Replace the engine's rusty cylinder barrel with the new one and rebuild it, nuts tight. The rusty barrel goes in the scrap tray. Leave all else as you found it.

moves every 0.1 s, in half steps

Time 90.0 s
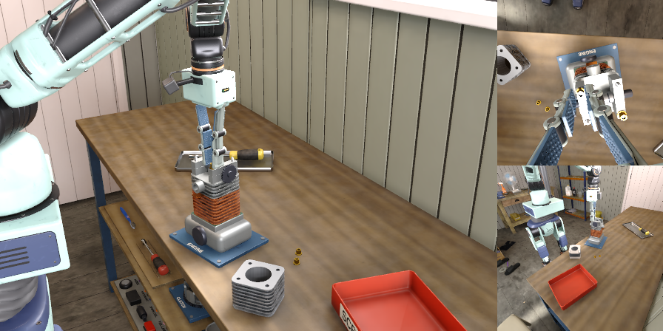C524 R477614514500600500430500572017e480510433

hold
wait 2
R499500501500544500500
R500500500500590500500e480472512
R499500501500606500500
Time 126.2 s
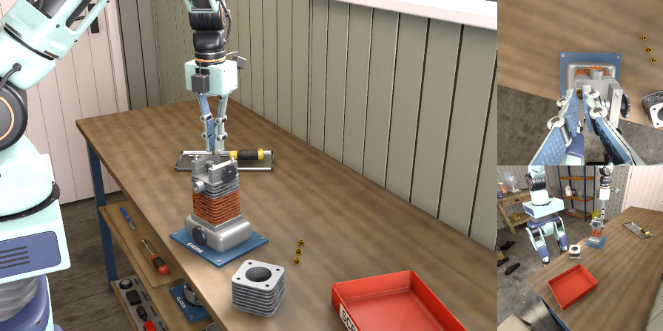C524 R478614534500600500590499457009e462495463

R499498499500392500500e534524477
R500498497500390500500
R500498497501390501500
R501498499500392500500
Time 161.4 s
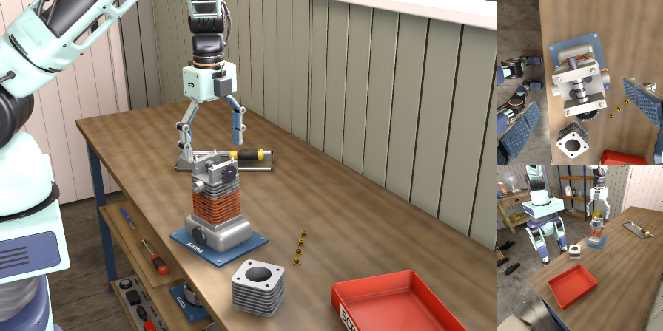C524 R477615524500600500575500567123e472501448

R500552500
R500562500
R500560500
R500552500
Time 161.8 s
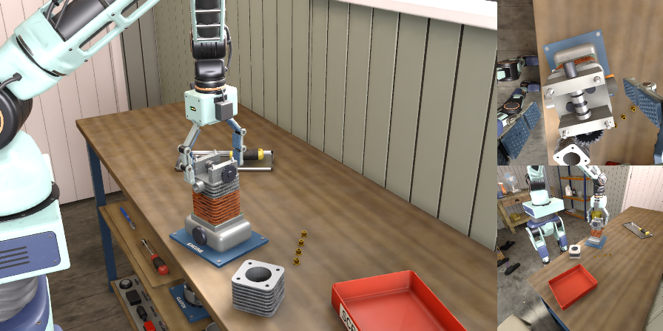C524 R477628524500600500575500567123e475506452

R500540500e513522513
R501524501e509516506
R500512500e504508504
R500504500e501502501
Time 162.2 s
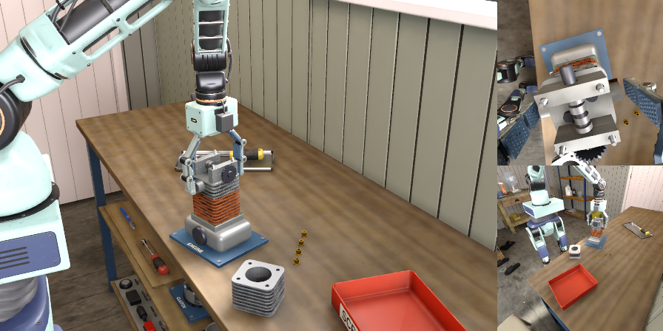C524 R477633524500600500575500566123e477510454

hold
hold
R500500500500500500475
hold
hold
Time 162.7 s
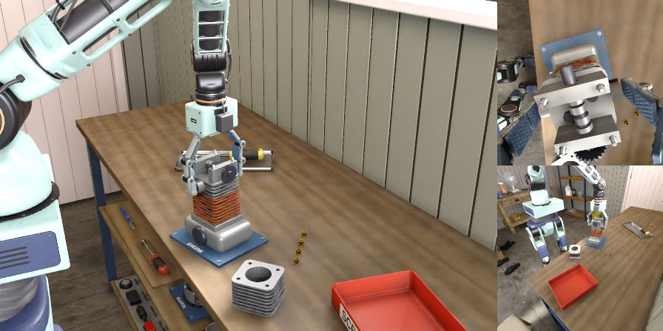C524 R477633524500600500575500567113e477510454

hold
hold
hold
R500496500
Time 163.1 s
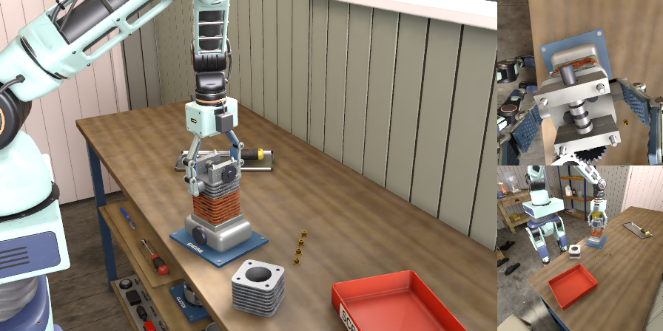C524 R477633524500600500575500567108e477510454

R500490500
R500476500
R500460500
R500446500
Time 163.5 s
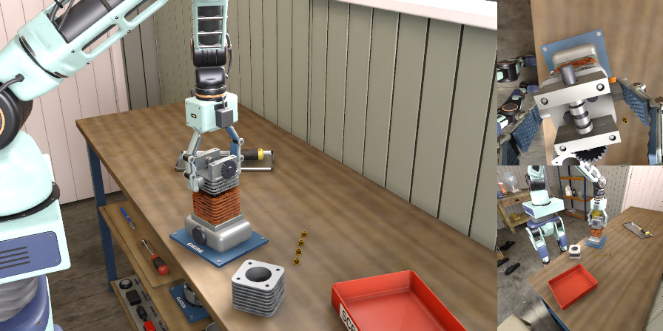C524 R477629524500600500575500567107e476508453

R500432500
R500428500
R500432500e483476480
R503438506
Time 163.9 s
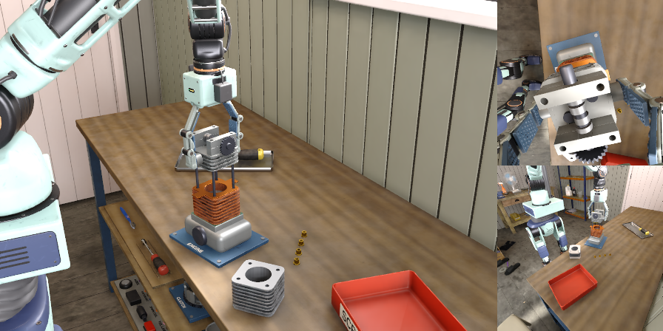C524 R477615524500600500575500566107e472501448

R510446515
R522458532
R535470553
R546482570
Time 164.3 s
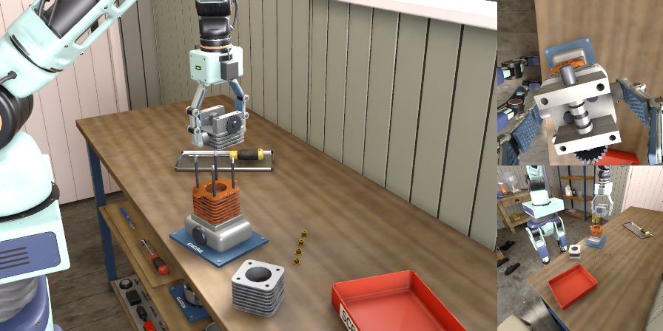C524 R482606531500600500575501566107e472502451

R554492583
R555498587
R556502585e515562573
R551516577
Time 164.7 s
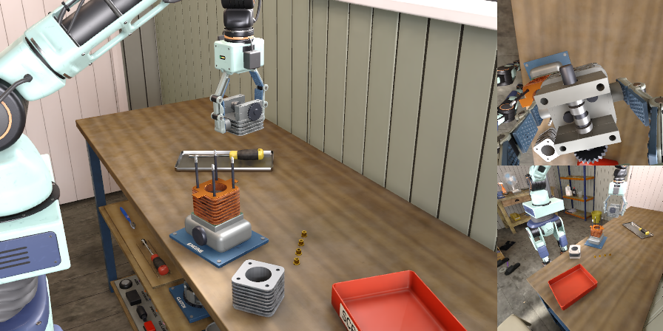C524 R493606549499600499575502567107e476514467

R541534562
R530556546
R522578529
R516594521
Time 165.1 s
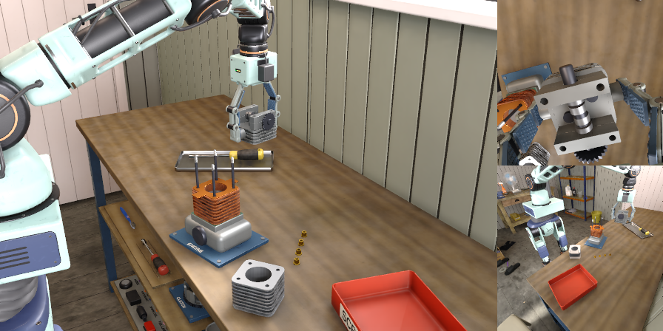C524 R500619560499600499575501566107e477528479

R512598517
R509598514e507566524
R509594511
R506590508
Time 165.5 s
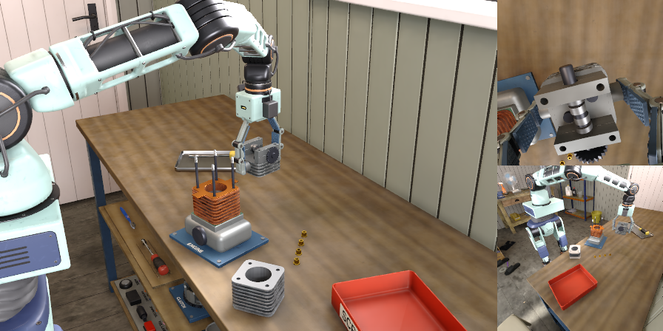C524 R503642564499600499575501567107e478542485

R503586503
R500576500
R500564500
R501546499
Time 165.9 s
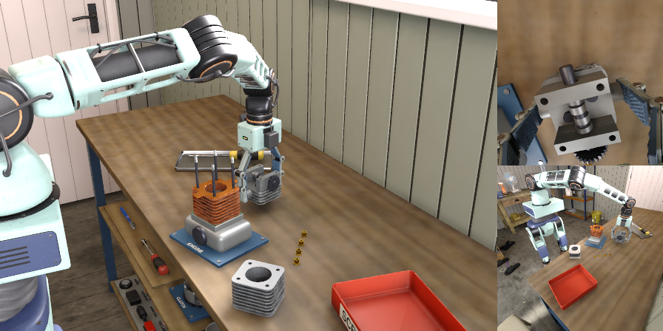C524 R503660564500600500575500567107e477554489

R499530499
R500516500
R500506500
hold
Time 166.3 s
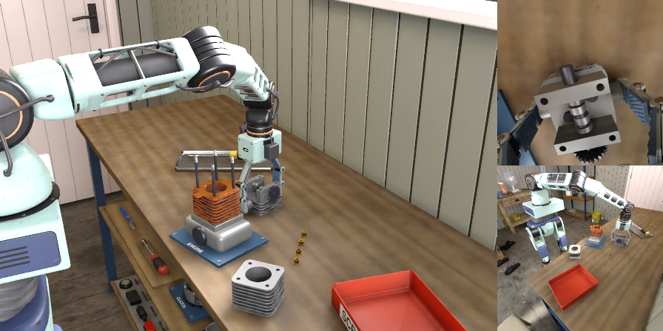C524 R503666564500600500575500567107e476558490

hold
hold
R500494500
R500500500500500500518
hold
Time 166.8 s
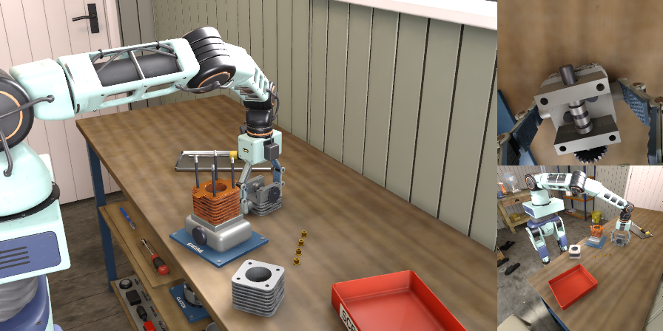C524 R503666564500600500575500567108e476558490

hold
hold
hold
hold
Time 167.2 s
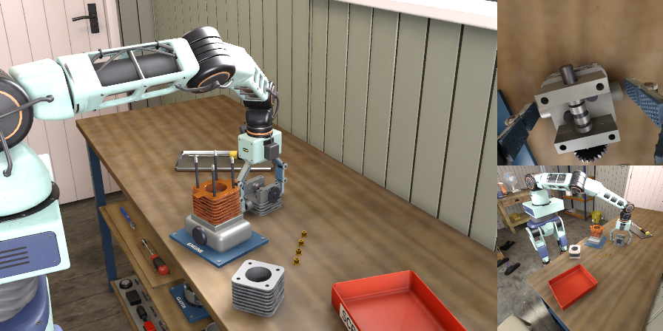C524 R503666564500600500575500567126e476558490

R499498499
R499490499
R500478500e506490491
R500456500
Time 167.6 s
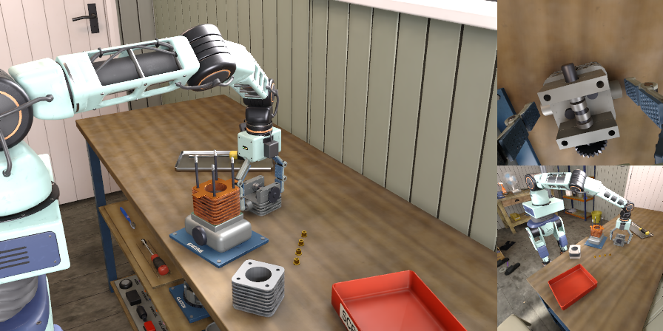C524 R503664564500600500575500567126e477556489

R500436500
R499416499
R499404496
R497398494
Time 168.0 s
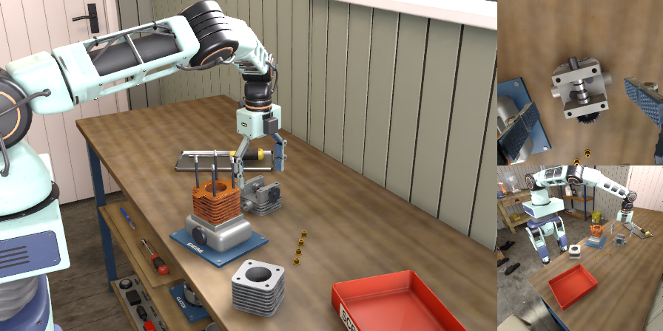C524 R503647564500600500575499567126e478544486

R494398492e498438479
R493398490e498444476
R491400489
R490406485
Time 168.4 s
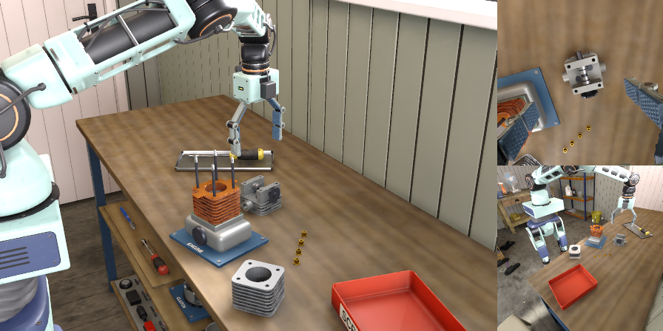C524 R501624562500600500575499566126e477531480

R486414478
R478430465
R467452451
R458474434e499446435
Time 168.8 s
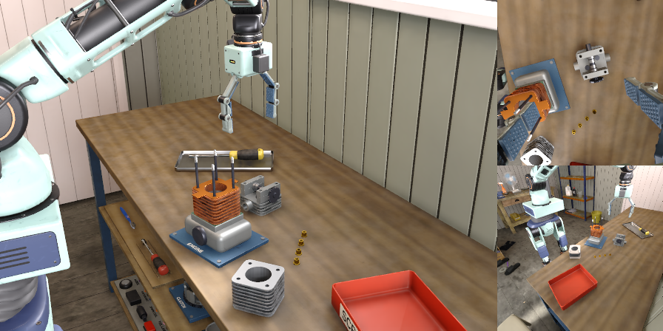C524 R497609554501600500575499567126e476517471

R449490423499500501503e497448428
R448498416499500501503e490448429
R446500417e485450432
R448506422e484458439
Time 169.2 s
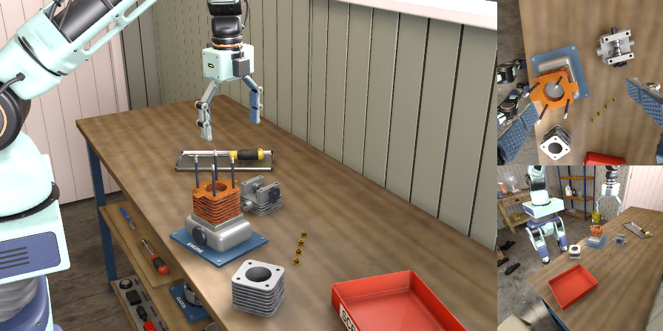C524 R485608536501600500575499566129e474505456

R455512431e484466451
R467518448e491480466
R478520468e498492482
R490520485e503502494
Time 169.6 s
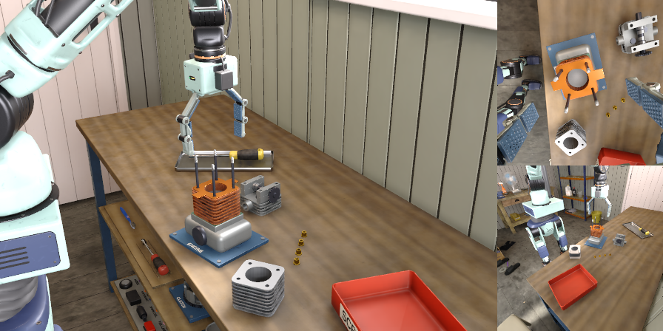C524 R478611525501600500575499567129e471500448

R497516494
hold
hold
hold
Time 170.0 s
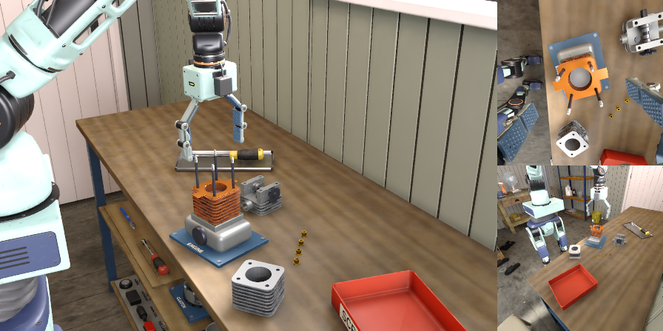C524 R477613524500600500575500566129e472500448

R499510501
R499524501
R500544500
R500558500
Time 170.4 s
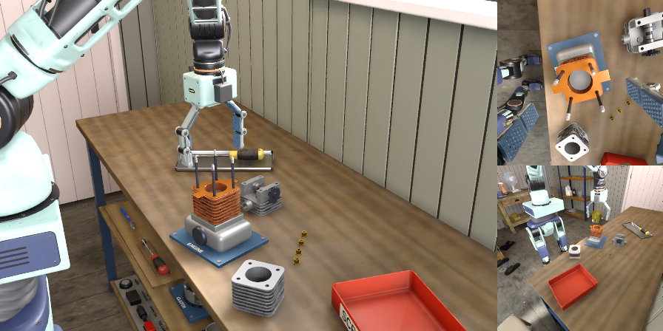C524 R477619524500600500575500567129e473503450

R500566500
R500568500e522536521
R500560500e519532518
R500546500e513524515
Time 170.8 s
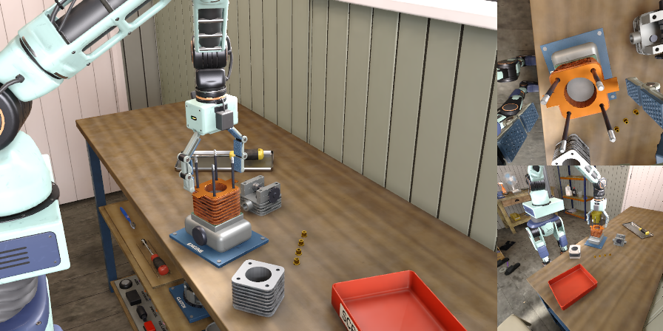C524 R477633524500600500575501567129e477510454

R500528500e507514510
R500514500e503508506
R500506500
hold
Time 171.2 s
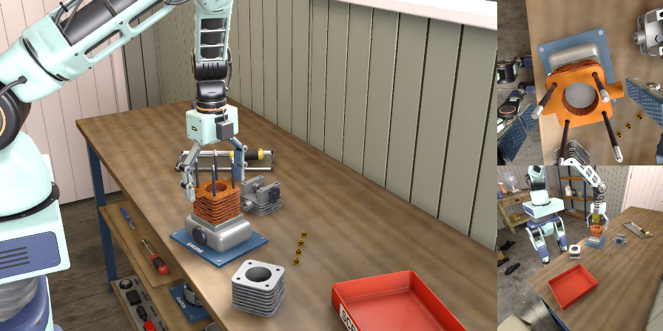C524 R477637524500600500575500567129e478512456

hold
R500500500500500500483
hold
hold
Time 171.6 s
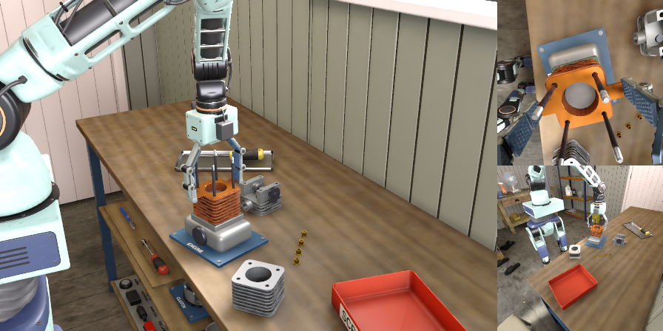C524 R477637524500600500575500567115e478512456

hold
R500498500
R500492500
R500484500
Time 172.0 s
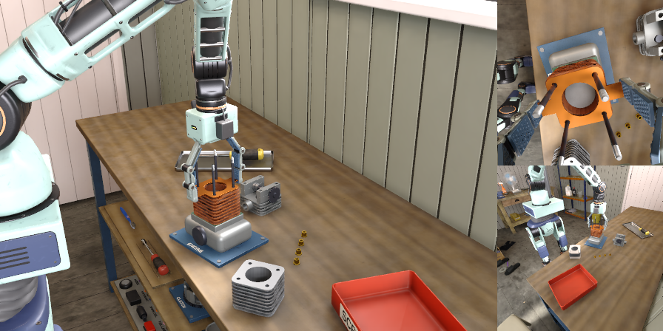C524 R477636524500600500575500567115e478512456

R500470500
R501456499
R500442500
R500436500
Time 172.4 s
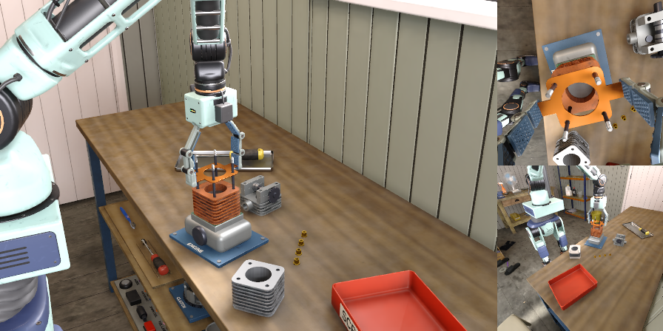C524 R477625524500600500575500567115e476507453

R500432500e483470478
R501434501e484476479
R507440510e489484489
R515452525
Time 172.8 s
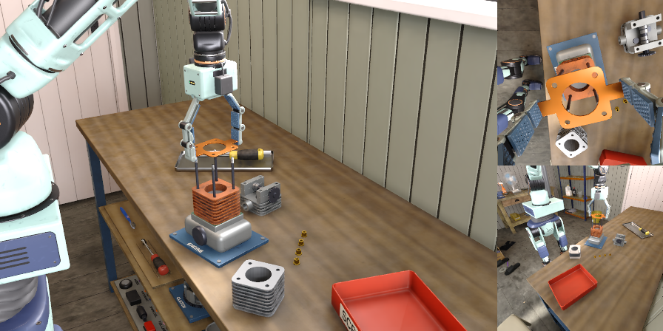C524 R478612525500600500575500566115e472501448

R529468545
R542482563
R552492578
R556500585
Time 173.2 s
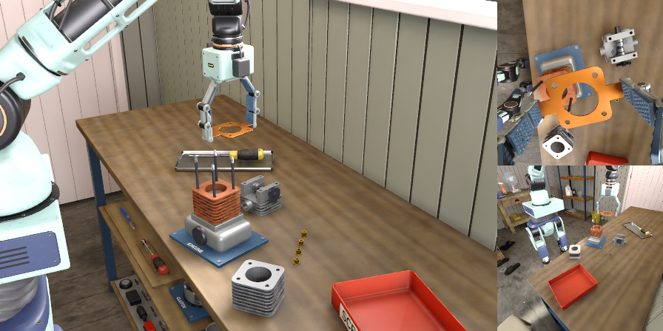C524 R488608540499600499575501566115e474507457

R555506587
R554512583
R546530570e508564564
R538554556
